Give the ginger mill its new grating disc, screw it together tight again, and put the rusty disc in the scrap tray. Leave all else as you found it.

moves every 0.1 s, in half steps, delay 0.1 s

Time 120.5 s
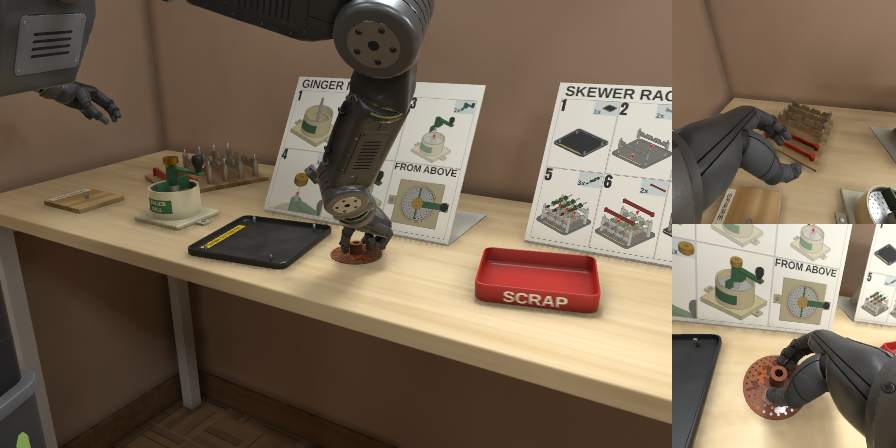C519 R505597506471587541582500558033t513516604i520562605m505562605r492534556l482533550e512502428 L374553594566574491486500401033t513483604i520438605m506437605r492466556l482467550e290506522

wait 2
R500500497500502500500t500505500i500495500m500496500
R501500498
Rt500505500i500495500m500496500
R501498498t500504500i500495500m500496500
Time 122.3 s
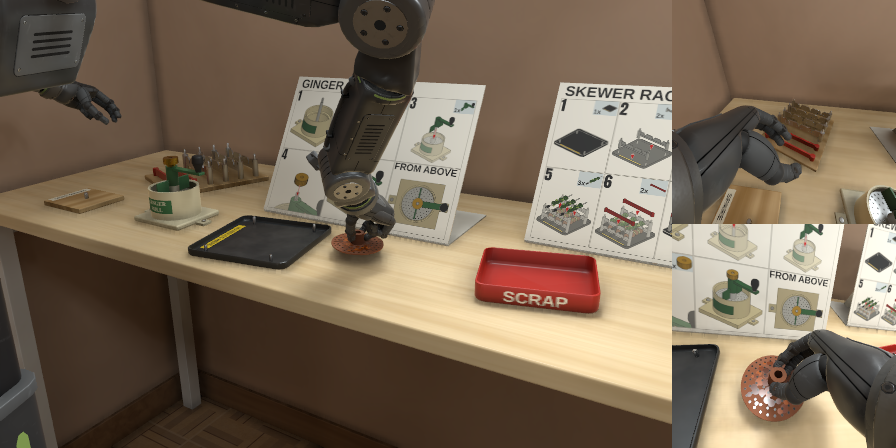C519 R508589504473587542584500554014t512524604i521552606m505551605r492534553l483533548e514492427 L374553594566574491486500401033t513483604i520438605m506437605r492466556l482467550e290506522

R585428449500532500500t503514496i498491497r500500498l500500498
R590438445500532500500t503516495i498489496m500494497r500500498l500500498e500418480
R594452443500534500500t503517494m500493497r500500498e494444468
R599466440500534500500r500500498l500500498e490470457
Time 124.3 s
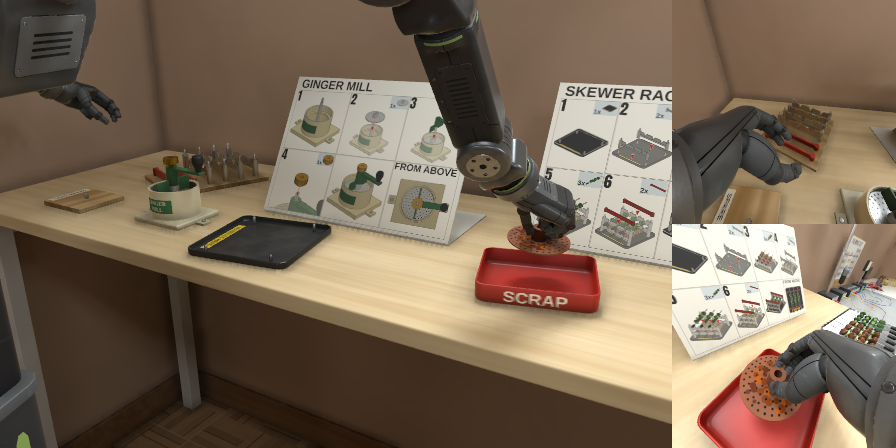C519 R572578469507586550599500487013t513525604i520552606m504550604r491535547l482535543e512484416 L374553594566574491486500401033t513483604i520438605m506437605r492466556l482467550e290507522

R497556498474500495500
R500550500478500496500
R498542499485500496500
R496534499i498488496m501495498r500501500e504526528 Le503500500
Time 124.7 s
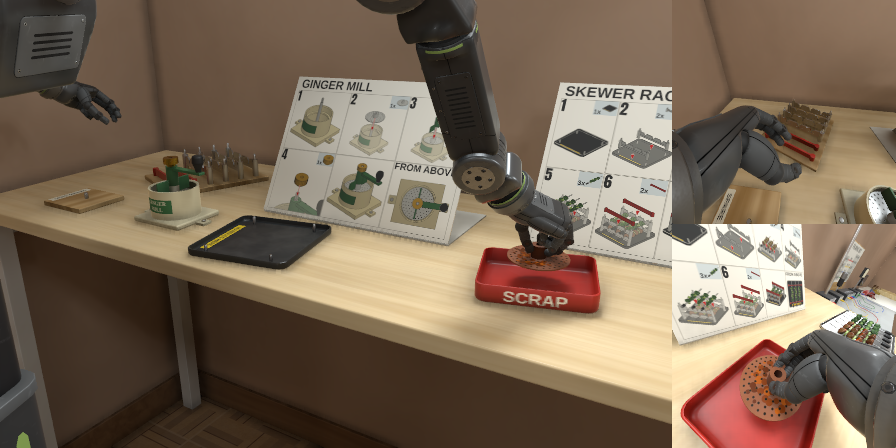C519 R573586469509591540599496487013t513525604i520552606m504550604r491535547l482535543e514486424 L374554594566574491486500401033t513483604i520438605m506437605r492466556l482467550e290507522

R497530498e499528514 Le502502501
R496528495e498532503 Le502494504
R496530495e494536498
R498534493e495538504
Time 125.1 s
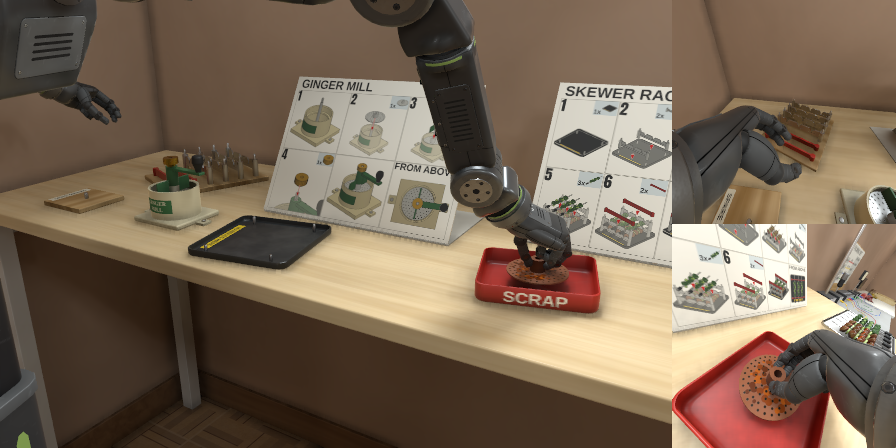C519 R572591469509593536599495488013t513525604i520552606m506550605r492536547l482535543e514491428 L374553594566574491486500401033t513483604i520438605m506437605r492466556l482467550e290506522

R498526493e494528501
hold
hold
hold
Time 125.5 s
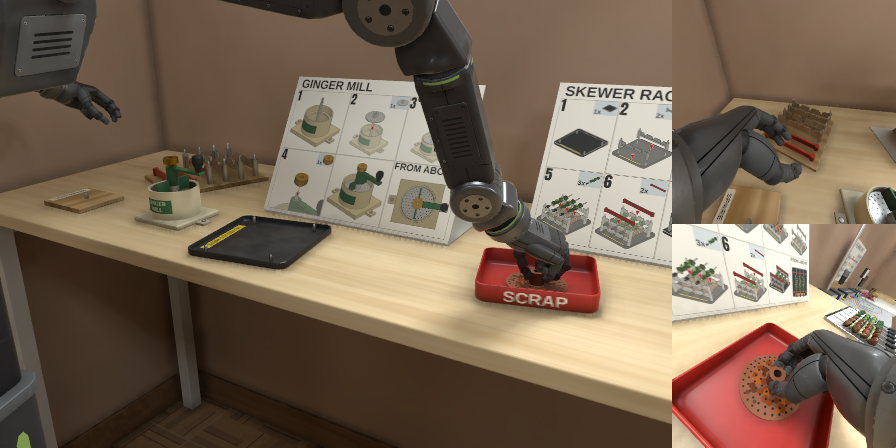C519 R572595469509593536599495488013t514525604i521552606m506550605r492536547l482535543e514494428 L374553594566574491486500401033t513483604i520438605m506437605r492466556l482467550e290506522

hold
R498500499
Rt502514496i498490497m499496499
Rt501505499i499496499m500499500
Rt500499500i500501500m500501500
Rt500499500i500501500
Rt500498500i500502500m500502500
Rt500498500i500502500m500503500
Rt500495500i500506500m500506500r500500501l500500501
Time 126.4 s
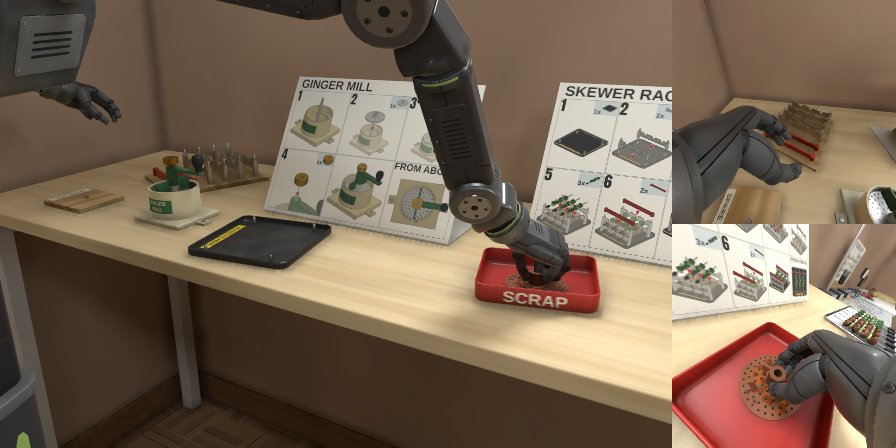C519 R572596469509593536599495488018t513522604i521554606m506552605r492536547l482535543e514495428 L374553594566574491486500401033t513483604i520438605m506437605r492466556l482467550e290506522

Rt500490500i499511499m500512500r500498503l500499503
Rt500486500i499515499m500516500r500499503
Rt499490500i499511499r500498505l501498504
Ri500506500m500507500r500500503l500500503
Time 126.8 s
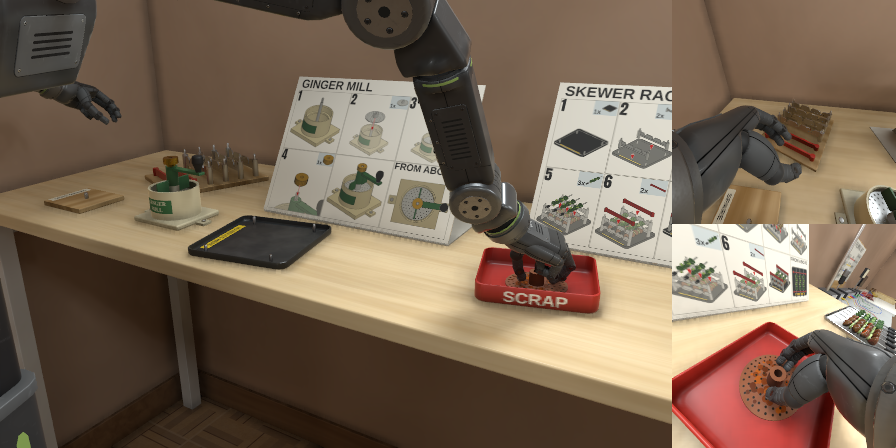C519 R572596469509593536599495488042t513512605i520566605m506565605r492535550l482534545e514495428 L374553594566574491486500401033t513483604i520438605m506437605r492466556l482467550e290506522

Rr500500503
Rr500500502l500500501
Rl500500501
Rr500500502
Rl500500501
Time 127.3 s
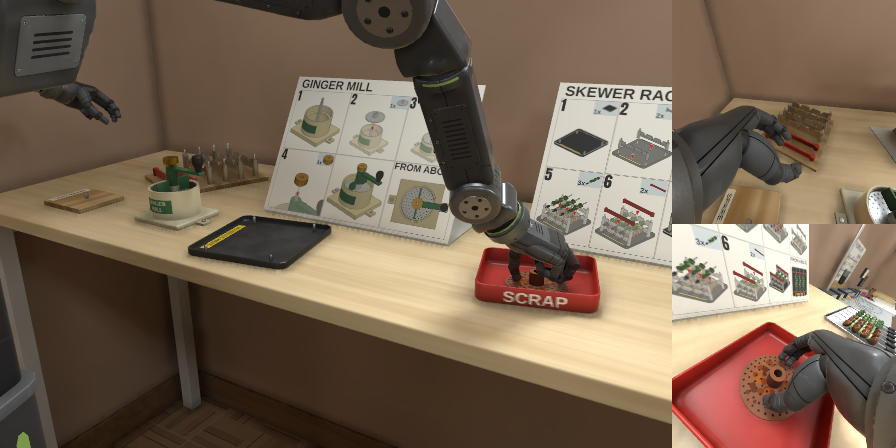C519 R572596469509593536599495488049t512508605i520570605m506570605r492534555l481534549e514495428 L374553594566574491486500401033t513483604i520438605m506437605r492466556l482467550e290506522

Rr500500501
hold
R498496499
R498478499l501499501
R498454499
R497434498
R496426495
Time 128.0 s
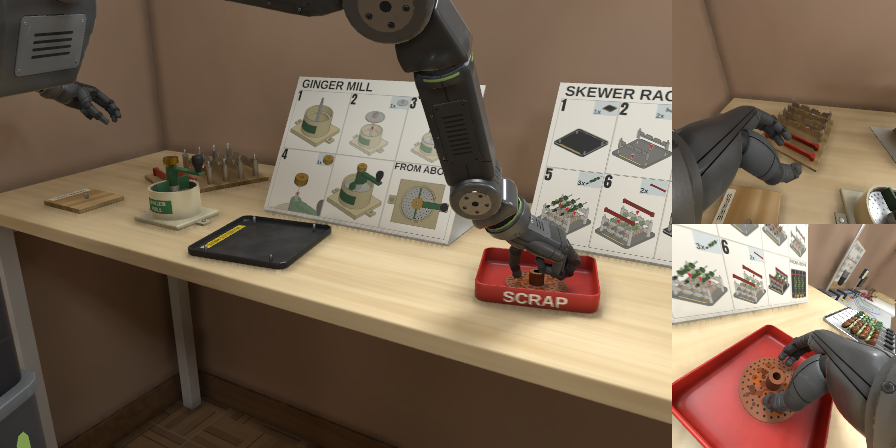C519 R573592469510593536599495487049t512508605i520570605m506570605r492534555l482533550e514490427 L374553594566574491486500401033t513483604i520438605m506437605r492466556l482467550e290506522

R496430489503500500500
R495438481507500498500e498446473
R492448474510500497500e492460461
R490456467510500497500e484476442 Le502500501
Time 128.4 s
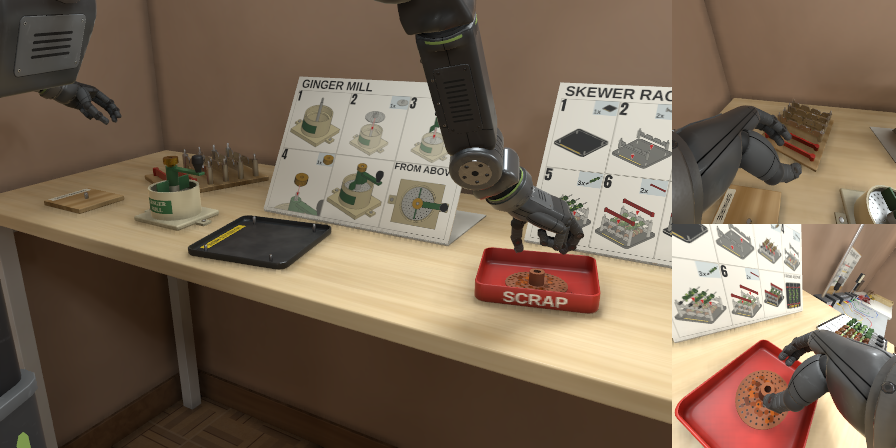C519 R572582468510592537599494487049t512508605i520570605m506570605r492534555l482533550e515482425 L374553594566574491486500401033t513483604i520438605m506437605r492466556l482467550e290506522

R486452459512500497500e478480427
R483438447517500498500e462476402
R477424435521500496500e446474386
R475414428524500495500e427484368
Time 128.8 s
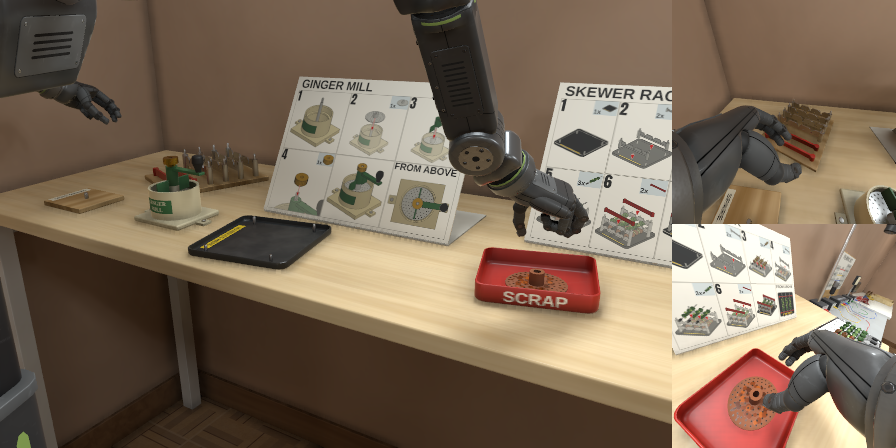C519 R571574462512590543599493487049t512508605i520570605m506570605r492534555l482533550e511478414 L374553594566574491486500401033t513483604i520438605m506437605r492466556l482467550e290506522

R476422433524500495500e426494383
R483448457e445502420
R490472477
hold
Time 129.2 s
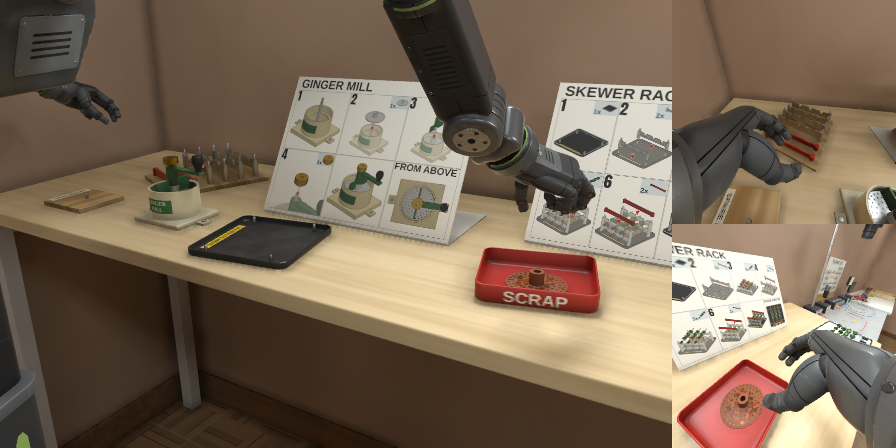C519 R568562452514584553599492485049t512508605i520570605m506570605r492534555l482533550e501475396 L374553594566574491486500401033t513483604i520438605m506437605r492466556l482467550e290506522

hold
hold
hold
hold
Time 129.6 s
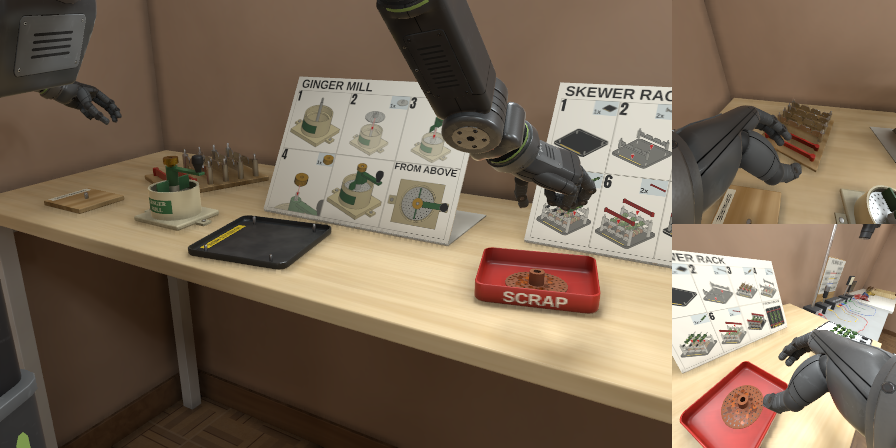C519 R568561452514583554599492486049t512508605i520570605m506570605r492534555l482533550e500475394 L374554594566574491486500401033t513483604i520438605m506437605r492466556l482467550e290506523

hold
hold
R498498499
hold
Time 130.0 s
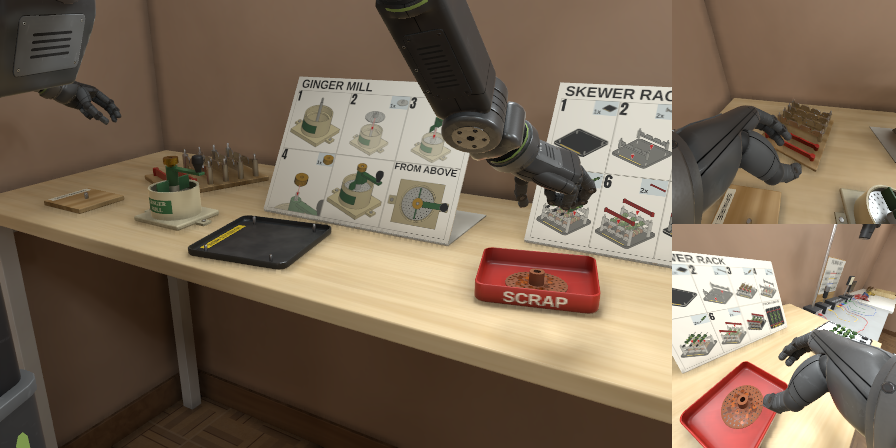C519 R568561452514583554599492486049t512508605i520570605m506570605r492534555l482533550e500475394 L374553594566574491486500401033t513483604i520438605m506437605r492466556l482467550e290506522

R497498498
hold
hold
hold
hold
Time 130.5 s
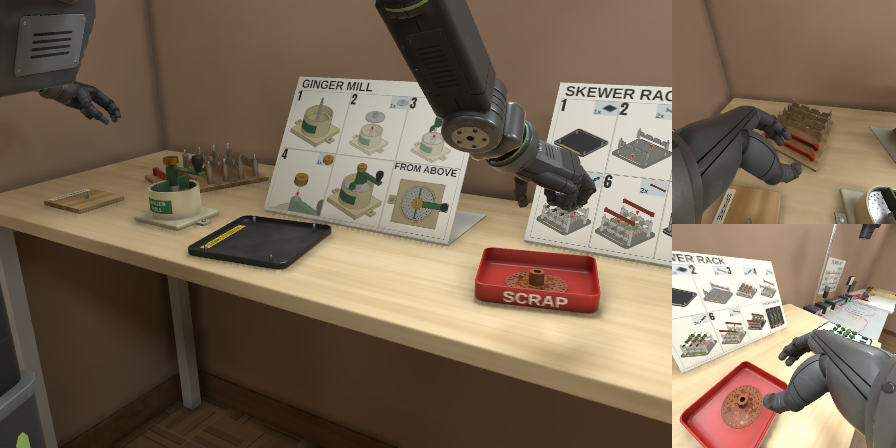C519 R568561451514583554599492486049t512508605i520570605m506570605r492534555l482533550e499475394 L374553594566574491486500401033t513483604i520438605m506437605r492466556l482467550e290506522

hold
hold
hold
hold
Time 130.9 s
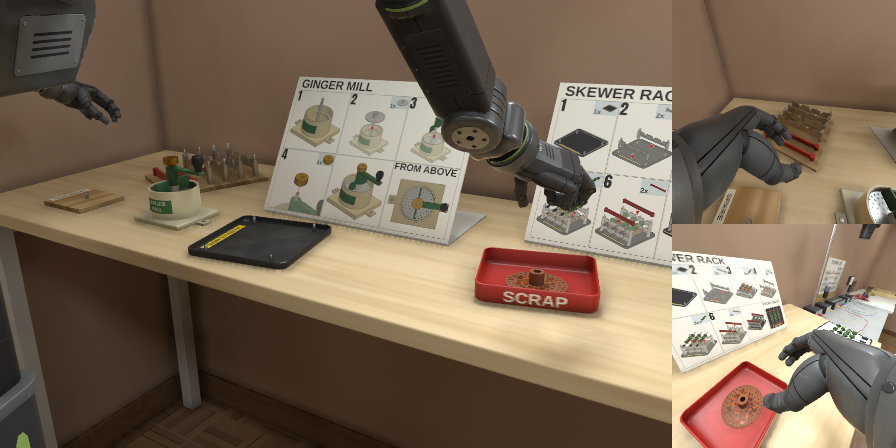C519 R568561452514583554599492486049t512508605i520570605m506570605r492534555l482533550e499475394 L374553594566574491486500401033t513483604i520438605m506437605r492466556l482467550e290506522

hold
hold
hold
hold
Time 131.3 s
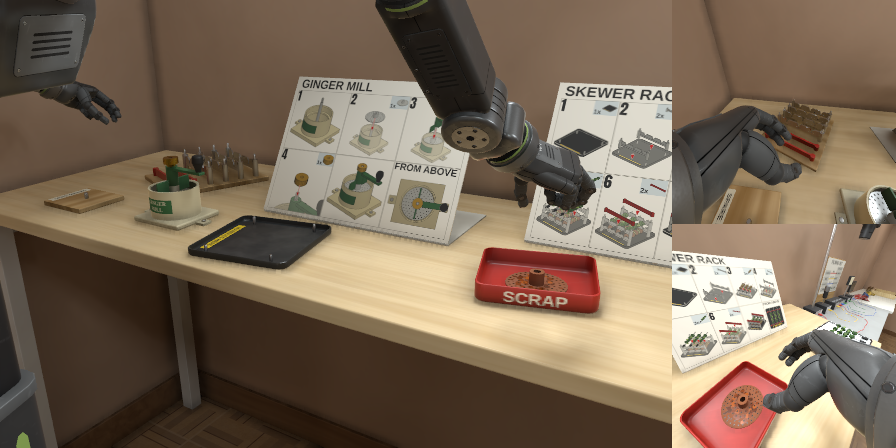C519 R568561452514583554599492486049t512508605i520570605m506570605r492534555l482533550e499475394 L374553594566574491486500401033t513483604i520438605m506437605r492466556l482467550e290506522

done
